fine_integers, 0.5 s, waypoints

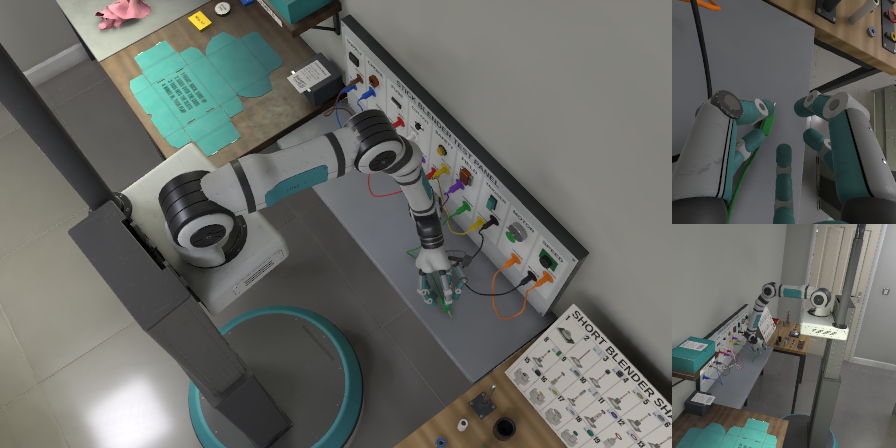R 456 -300 61, -31 -62 -72, -75 62 -21, 44, tips 0 -30 146, 29 -10 147, 18 24 147, -18 24 147, -29 -9 146. Base. Camera -69 -649 1692, 25 38 -89, 75 -66 -7
45581,-29956,6096,9584,-22858,6529,4376,0,-2980,14649,2911,-963,14689,1756,2420,14682,-1762,2421,14662,-2867,-926,14650,0,0,0

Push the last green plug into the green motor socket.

46715,-30394,6206,9633,-23013,6425,4382,0,-2909,14647,2957,-992,14684,1759,2429,14677,-1771,2427,14658,-2889,-924,14670,5,-3,2
